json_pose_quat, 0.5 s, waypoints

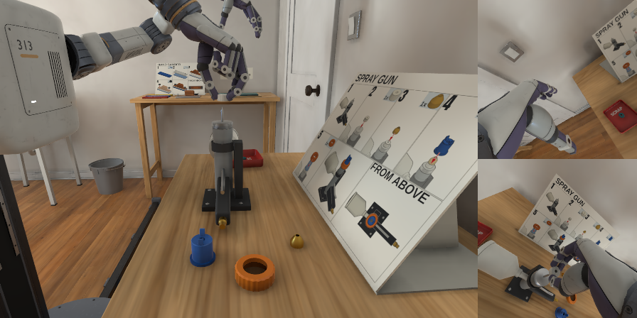R 490 -58 230, 0 0 -100, 100 0 0, 13, tips 15 34 123, 24 62 125, 6 63 125, -10 43 56, -22 42 51. L 537 321 378, 0 0 -100, -100 0 0, 96, tips 15 12 123, 21 -106 124, 4 -106 125, -13 -107 122, -28 -104 102. Camera 505 -605 276, 3 95 -31, 100 -3 -1
{"right": {"position": [0.490, -0.058, 0.230], "rotation": [0.001, 0.708, 0.707, -0.003], "gripper": 0.013, "thumb": [0.015, 0.034, 0.123], "index": [0.024, 0.062, 0.125], "middle": [0.006, 0.063, 0.125], "ring": [-0.010, 0.043, 0.056], "little": [-0.022, 0.042, 0.051]}, "left": {"position": [0.537, 0.321, 0.378], "rotation": [0.000, 0.708, -0.707, 0.000], "gripper": 0.096, "thumb": [0.015, 0.012, 0.123], "index": [0.021, -0.106, 0.124], "middle": [0.004, -0.106, 0.125], "ring": [-0.013, -0.107, 0.122], "little": [-0.028, -0.104, 0.102]}}

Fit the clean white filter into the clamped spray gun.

{"right": {"position": [0.487, -0.057, 0.220], "rotation": [0.001, 0.708, 0.706, -0.001], "gripper": 0.000, "thumb": [0.015, 0.043, 0.120], "index": [0.023, 0.058, 0.124], "middle": [0.006, 0.057, 0.123], "little": [-0.021, 0.041, 0.051]}}
